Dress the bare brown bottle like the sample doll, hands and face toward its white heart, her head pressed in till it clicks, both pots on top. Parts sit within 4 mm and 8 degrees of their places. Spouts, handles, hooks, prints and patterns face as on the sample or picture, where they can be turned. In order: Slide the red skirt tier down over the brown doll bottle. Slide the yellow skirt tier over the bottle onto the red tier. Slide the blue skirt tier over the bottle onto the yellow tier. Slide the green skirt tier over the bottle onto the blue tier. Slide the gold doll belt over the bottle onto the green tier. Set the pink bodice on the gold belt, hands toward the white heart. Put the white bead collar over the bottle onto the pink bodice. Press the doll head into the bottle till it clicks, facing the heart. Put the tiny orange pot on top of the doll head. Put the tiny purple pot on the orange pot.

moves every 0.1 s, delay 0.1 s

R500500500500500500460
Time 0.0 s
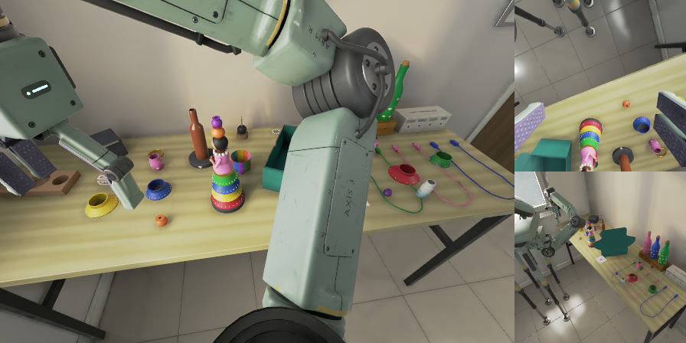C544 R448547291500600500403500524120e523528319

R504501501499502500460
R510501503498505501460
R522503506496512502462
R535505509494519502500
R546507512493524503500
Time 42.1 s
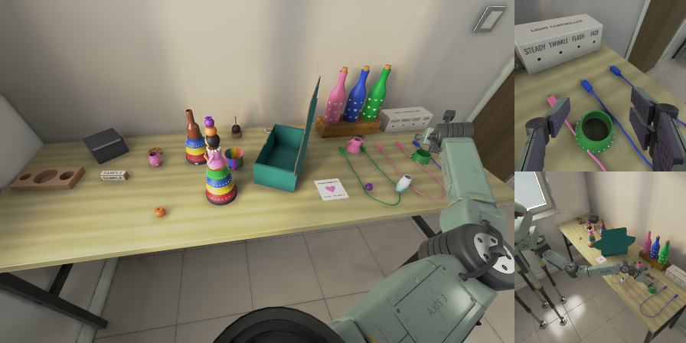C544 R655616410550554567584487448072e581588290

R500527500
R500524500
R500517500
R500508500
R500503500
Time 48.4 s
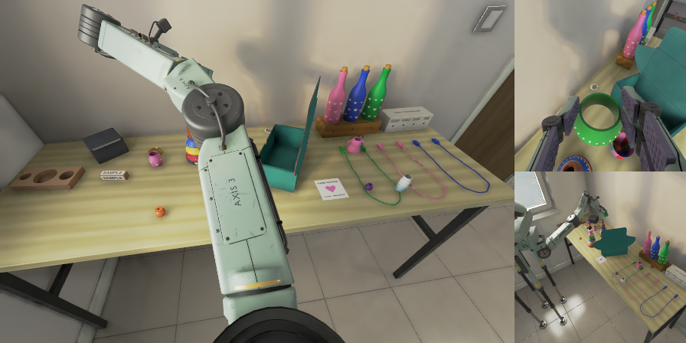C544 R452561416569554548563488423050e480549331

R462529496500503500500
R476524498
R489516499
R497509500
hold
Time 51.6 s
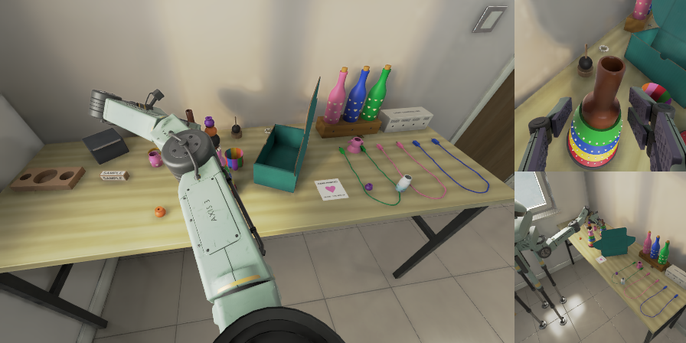C544 R438603414571554545559488421068e466570331

R483474487
R476469482499498501500
R472471476499495501500e492477492
R470487475498489502500e508479499
R468512476497480504500e525483508
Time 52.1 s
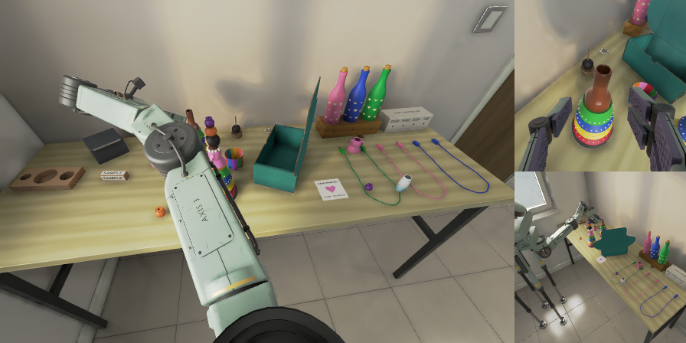C544 R429591407569555547562488423068e461563328

R465530485494475507508e528492510
R458533496491474508500
R453525510488474508500
R451520520486474507500
R458519528485472506500
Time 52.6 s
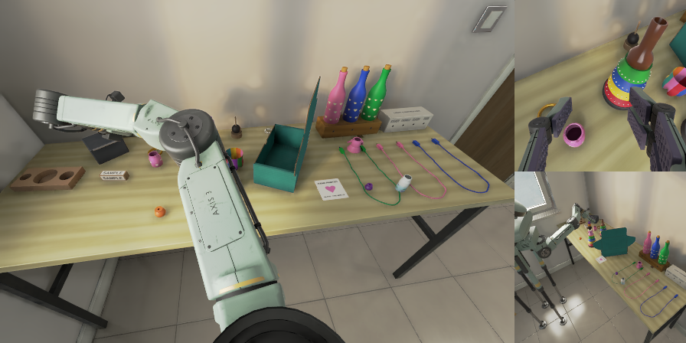C544 R408601402539568562589489456068e468560330

R468521534484470505500
R481525535484471504500
R492530532486474503500
R498530523490480502500
R501524512495489501500
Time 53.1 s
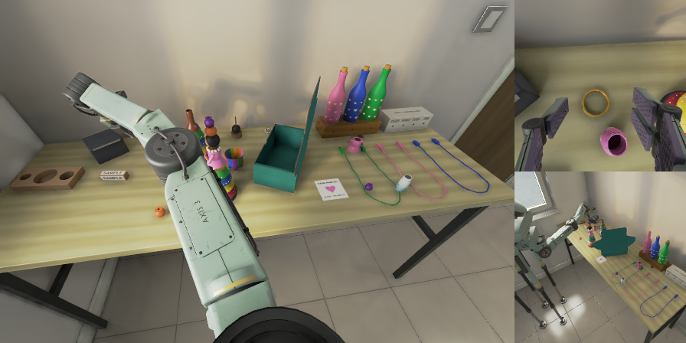C544 R394613417506586551599490506076e459569328

R501514505499496500500
R500506502
R500502501
hold
hold
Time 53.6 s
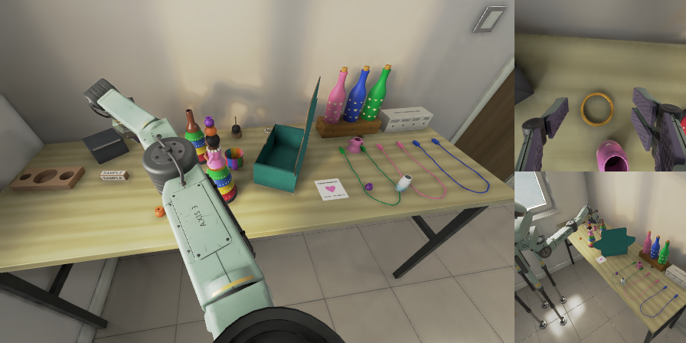C544 R394619420500588547598491516076e457572327

hold
R500507500
R500514500
R500522501
R500526501
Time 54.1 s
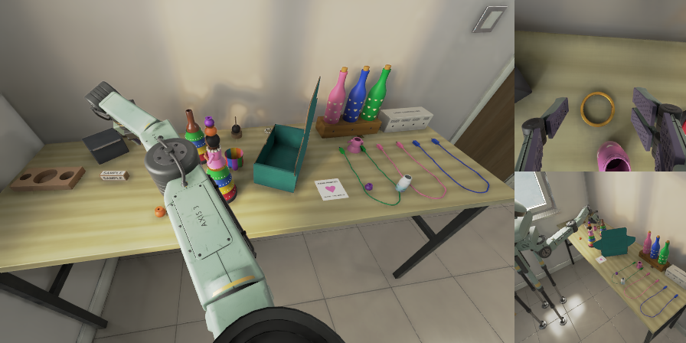C544 R394622420500588547598491516076e458574328

R500524500
R500518500
R501508500
hold
R500500500
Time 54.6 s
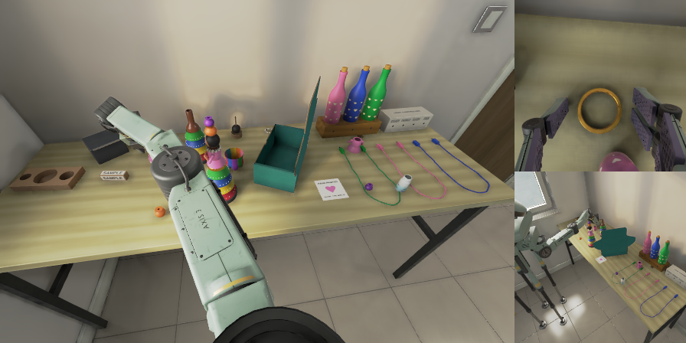C544 R394632420500588548598491516076e459578329

R499500500500499500471
hold
hold
hold
hold
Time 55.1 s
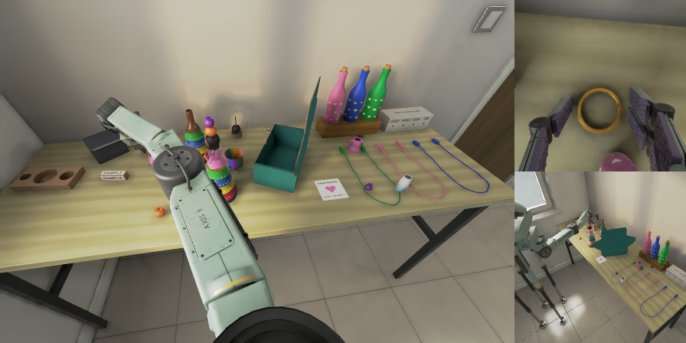C544 R394632420500588548598491516064e459578329

hold
hold
hold
R500500500500500500490
hold
hold
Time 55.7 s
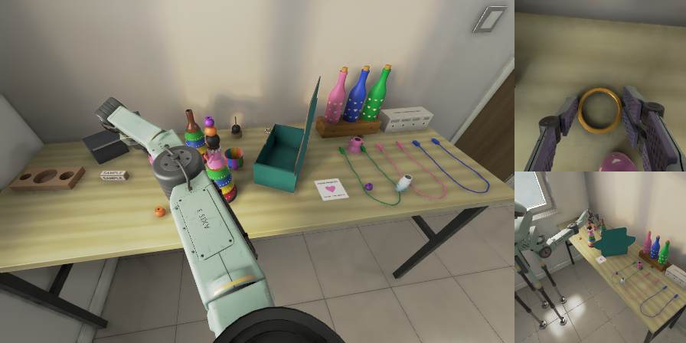C544 R394632420500588548598491516054e459578329

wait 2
R500494500
R500485500
R501471500
R502460500
R505451501500499500500
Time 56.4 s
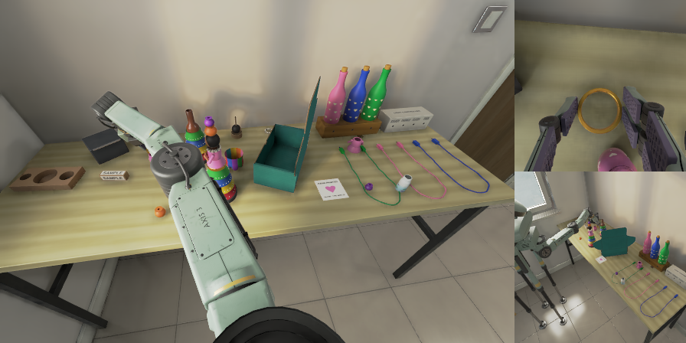C544 R394626420500588548598491516054e459575329

R508448501500497500500
R513445503500495500500
R516446504500494500500
R522449504500493500500
R527453504501491500500
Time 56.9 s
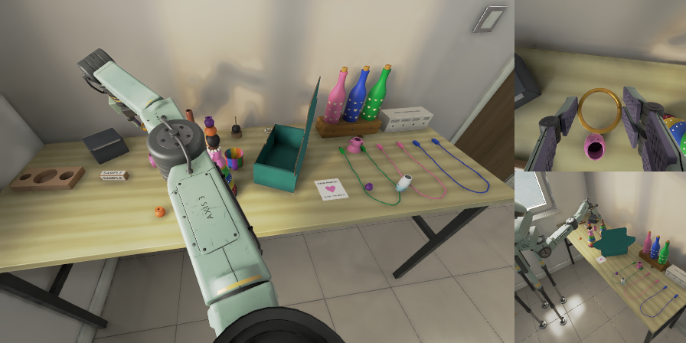C544 R399599422497588548597491523054e463562328

R534458504500489500500
R540461503500487500500
R544471499499484500500
R548478494499482500500
R548482489499481500500
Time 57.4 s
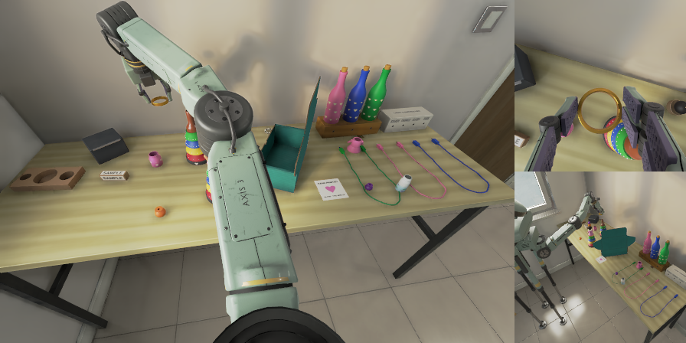C544 R417578423487587547590491543054e486552333

R544486486499481500500
R536498485499483500500e550509500
R529511487499486500500
R517518492499491500500
R507517496
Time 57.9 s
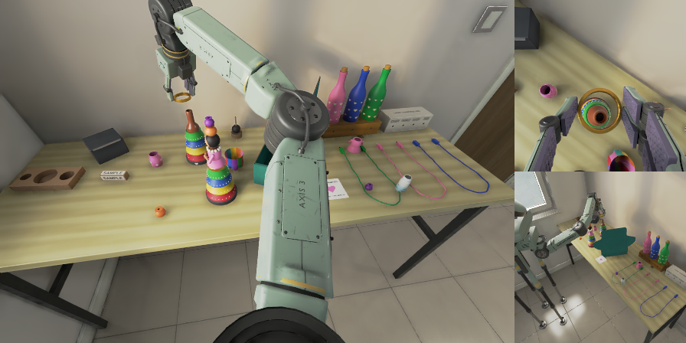C544 R438574416474588541573491568054e515554334

R500510499
hold
hold
hold
R499507500
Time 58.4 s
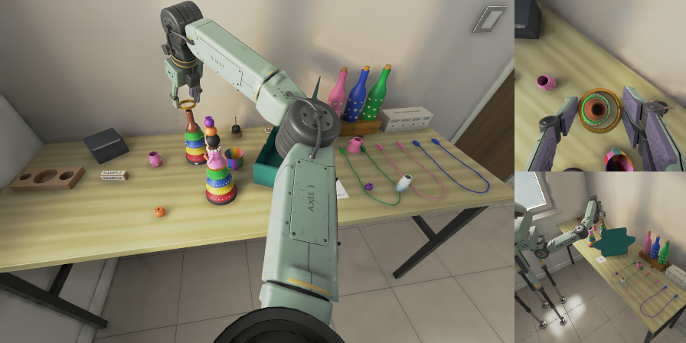C544 R440578415472588539571491570054e519557334

R500515500
R500528500
R500538500
R500540500
R500534500
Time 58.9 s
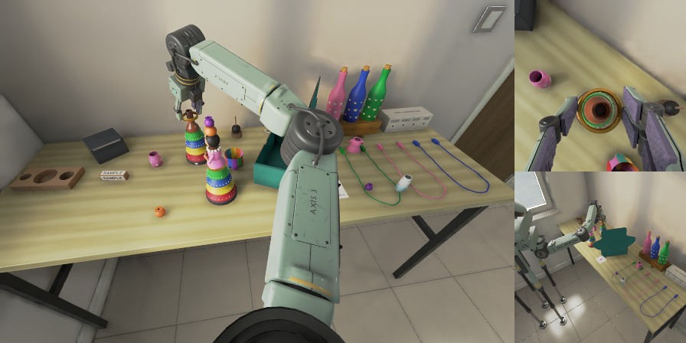C544 R440591415472588539571491570054e522562334

R500525499
R500516500
R501507500
hold
R500500500
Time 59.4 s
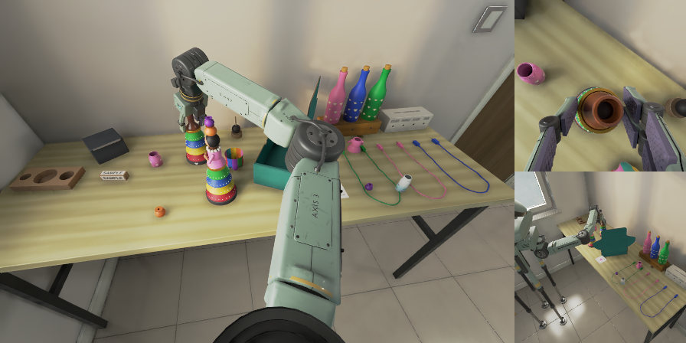C544 R440600415472588539571491570054e524568335

hold
R500500500500500500518
hold
hold
hold
hold
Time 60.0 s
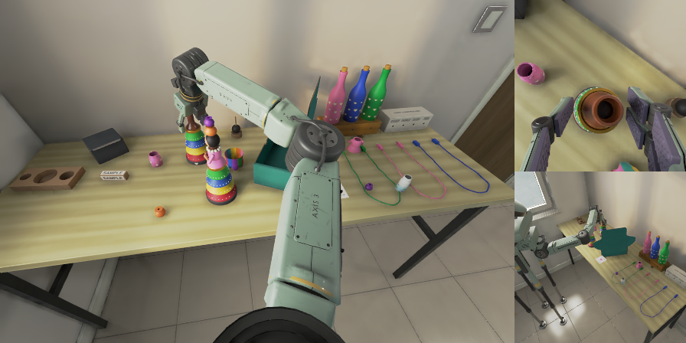C544 R440600415472588539571491570069e524568335

hold
hold
R502495498
R504488495
R509476491
R513466487
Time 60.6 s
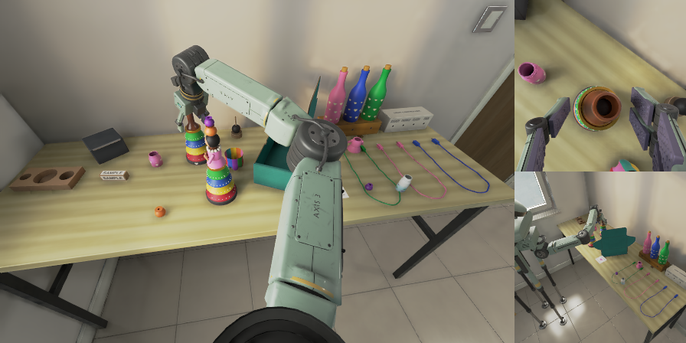C544 R441598414472588539571491570072e525567334

R517457484
R519455482
R520457483
R519463484499501500510
R515474489
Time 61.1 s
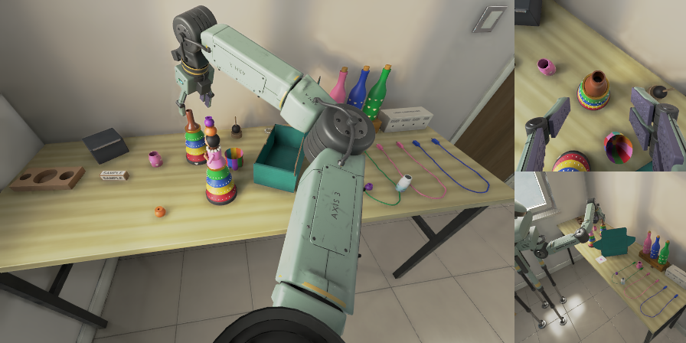C544 R449577406472588539571491570072e533556330

R511484493
hold
R502499499
hold
R500500500
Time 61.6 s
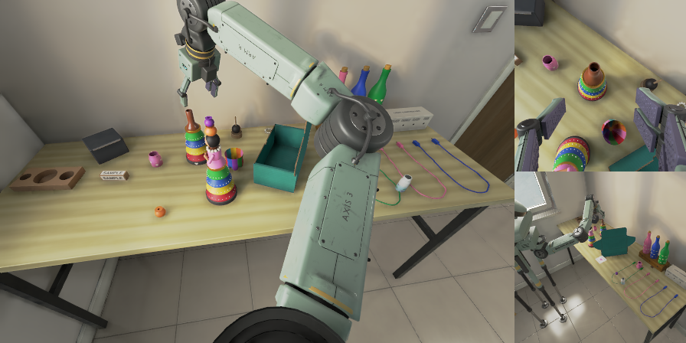C544 R454570402473588539571492569082e536552327

hold
B503504500
B507511500
B513519500
B517526500
B522533500
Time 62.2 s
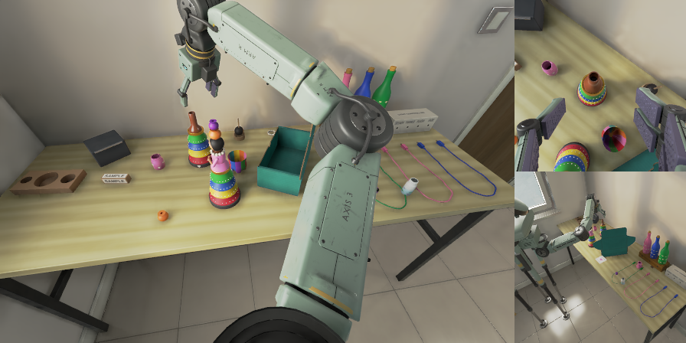C544 R454569402473588539571492569082e537552326

B524537500
B526539500
B526539500
B526540500
B524537500
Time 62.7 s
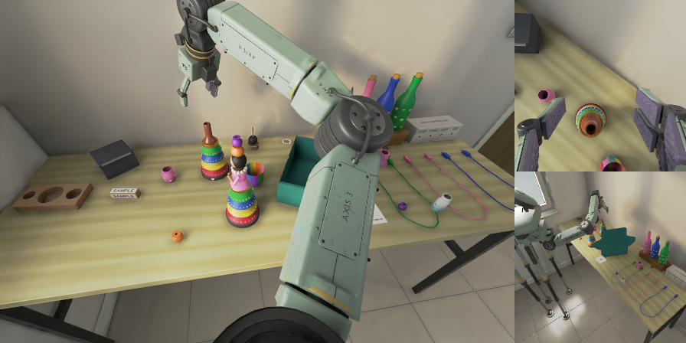C544 R454569402473588539571492569082e537552325

B522533500
B518526500
B514520500
B508513500
hold
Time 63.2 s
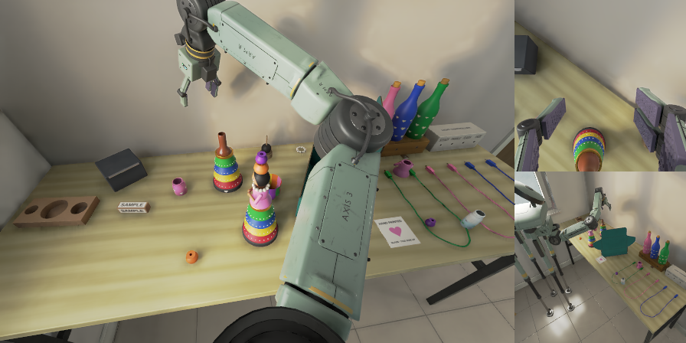C544 R454570402473588539571492570082e536552326

hold
hold
hold
hold
hold
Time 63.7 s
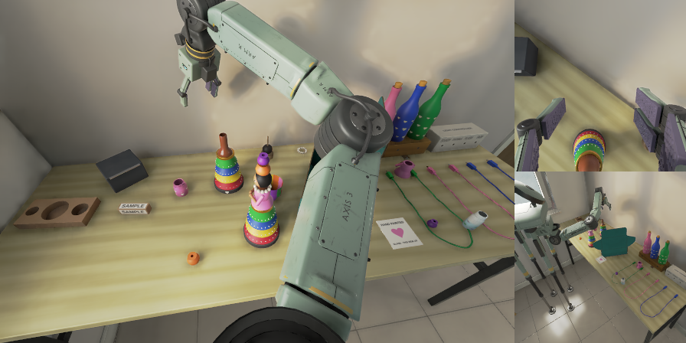C544 R454570402473588539571492569082e536552327

hold
R504495498
R510489495500501500500
R520480490500503500500
R530474487500504500500
R541473486499506500500
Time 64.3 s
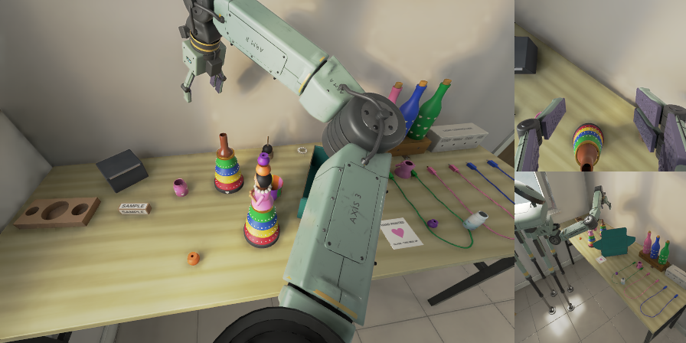C544 R460564400474588540573492568082e538550325

R549477487499508501500
R555484490499509501500
R556491494499510500500
R558496498498511500500
R558498501499512500500e524504481
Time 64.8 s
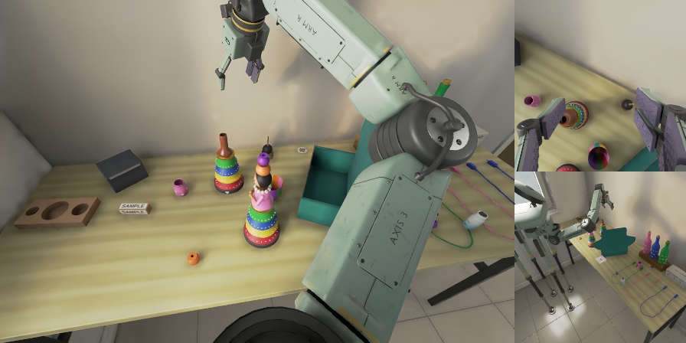C544 R487555394479588542583493555082e553546314

R558500504499512501500
R558500506499513500500
R558499508499513500500
R558499509500513500500
R557500510500512500500
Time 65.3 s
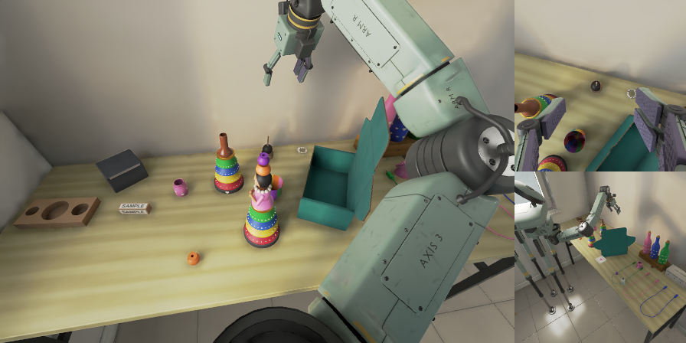C544 R517554397488589545593495536082e564548305

R557500511500512500500
R558501511499512500500
R557502510499512500500
R558504510499512500500
R557506509500511500500
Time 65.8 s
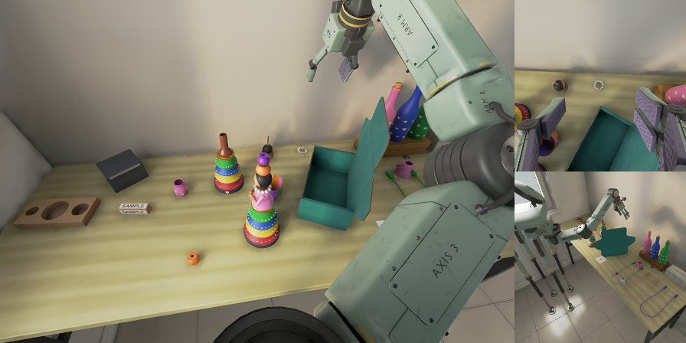C544 R548555402497589545599496515082e567547300

R556509507500510500500
R556511505499510500500
R556514503498509500500
R554517501498508500500
R554521498498508500500
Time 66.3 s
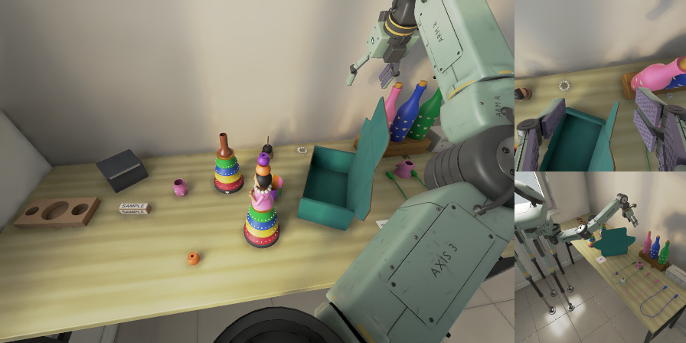C544 R577560405503590543600498498082e568548300

R553524496498507501500
R551527494498506501500
R548530493498505500500
R546533491497504500500
R544536490497504501500
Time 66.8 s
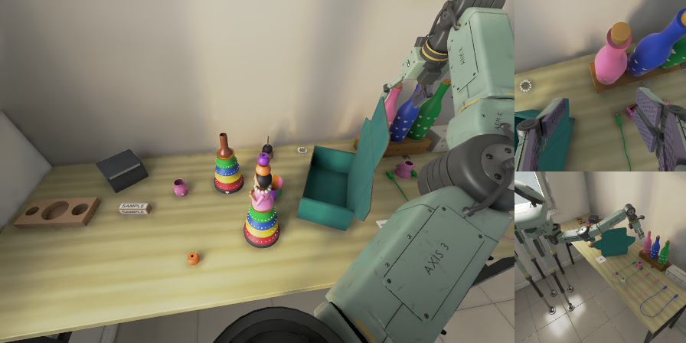C544 R604574402506592538599499487082e569553301

R540538490497503501500
R539542489497503500500
R533545490497502500500
R529549491498502500500
R522548493499501500500
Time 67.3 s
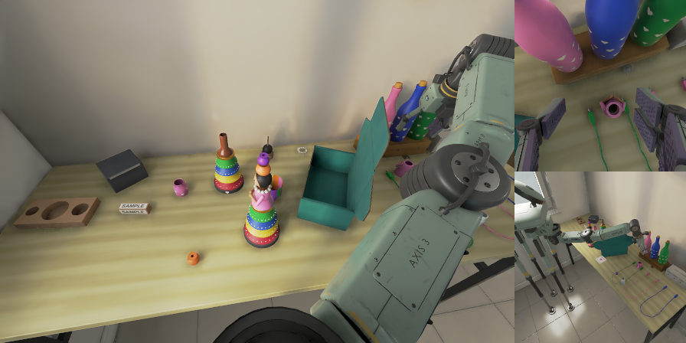C544 R624596397506594533598500482082e568561306

R516545495499501500500
R508534497
R502521500
R501509500
hold
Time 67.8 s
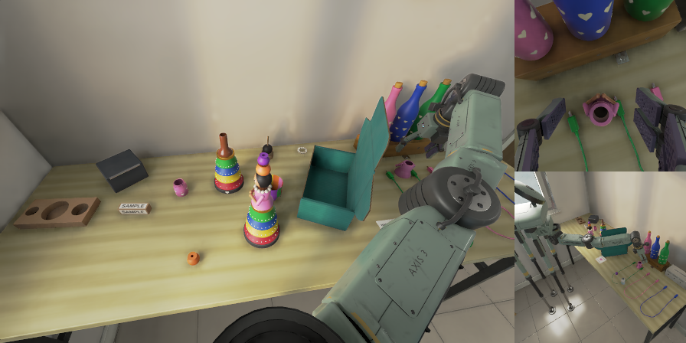C544 R629614395506595532598500481082e571570305

hold
hold
R500504499
R500509499
R500519499
R499525500
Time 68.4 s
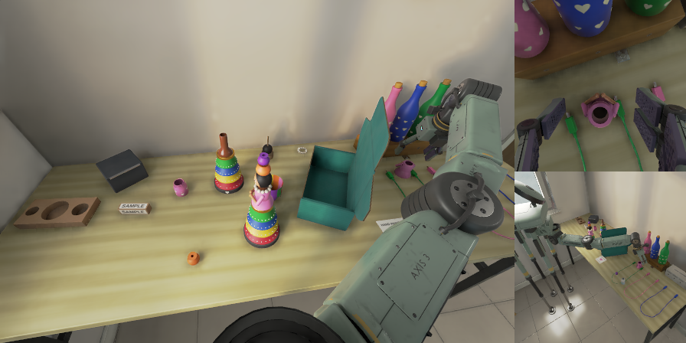C544 R629617394506595532598500481082e572572303

R500527500
R500522500
R500517500
R500512500
R500506500
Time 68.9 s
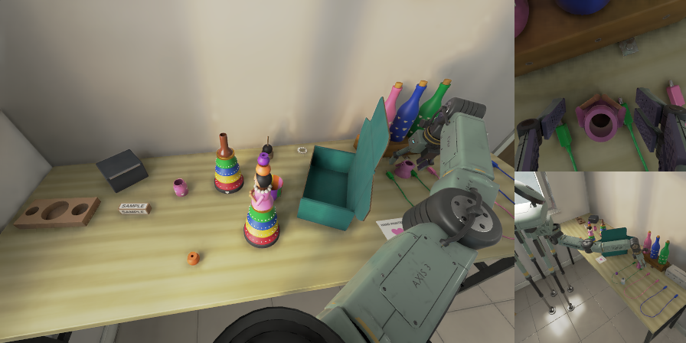C544 R629628394506595532598500481082e575578301

hold
R500500500
R500500500500499500471
hold
hold
hold
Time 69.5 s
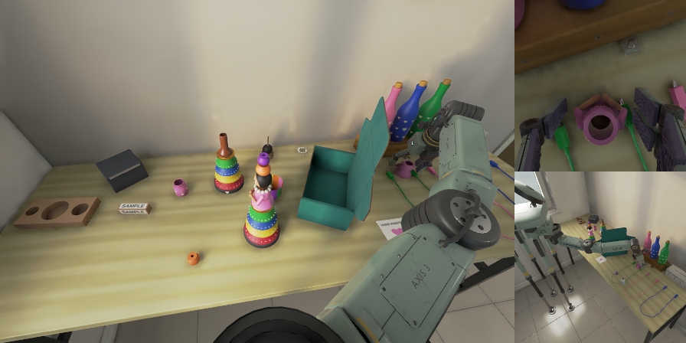C544 R629629394506595532598500482076e575579301

hold
hold
hold
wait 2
R500500500500500500490
hold
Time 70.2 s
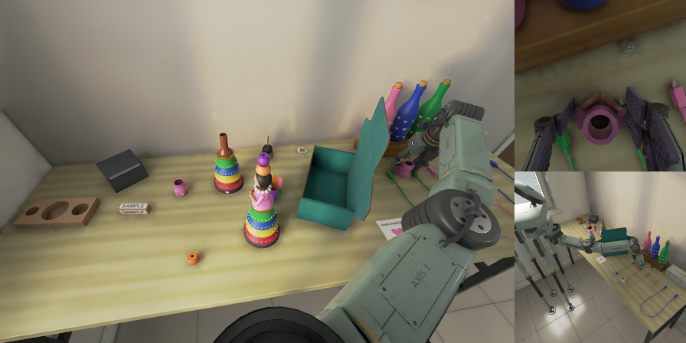C544 R629629394506595532598500482061e575579301

hold
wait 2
R500494500
R500485500
R499470499
R496458498500498500500
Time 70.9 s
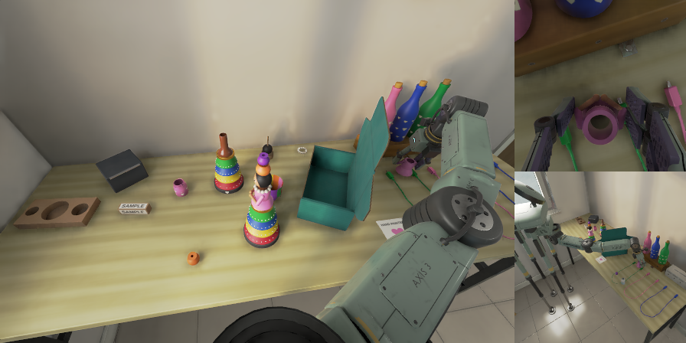C544 R629626394506595532598500482061e575578301

R492447497500495500500
R488444495500492500500
R485445492500490500500
R482446490500488500500
R478446489500486501500e498479494
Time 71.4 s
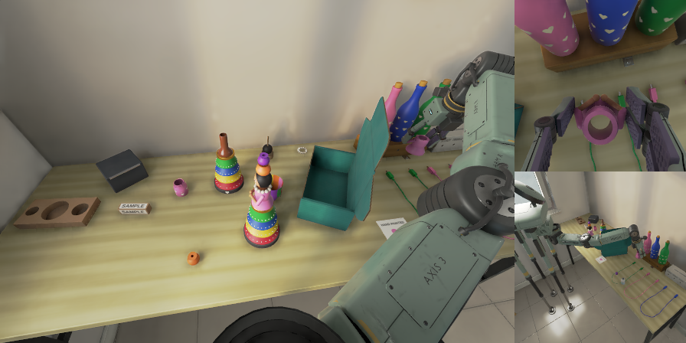C544 R624598392502594533600500494061e574565299

R475447489500485501500
R473450488500484501500
R472452486500482500500
R470453485500481500500
R468454485500480501500
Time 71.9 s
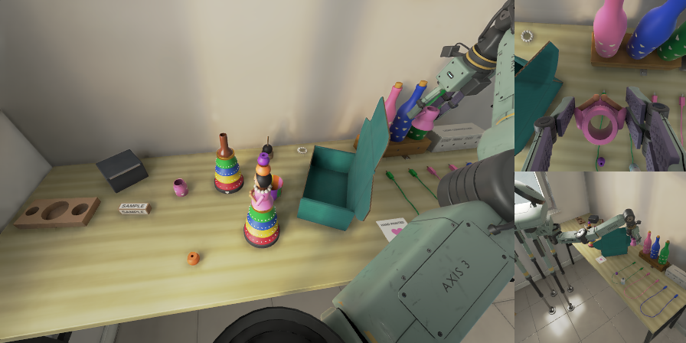C544 R611571385493594533597499523061e573554296

R464456485500478501500
R461458483501476501500
R459462482500475501500
R457466482500474501500
R451472482500473501500e497484490
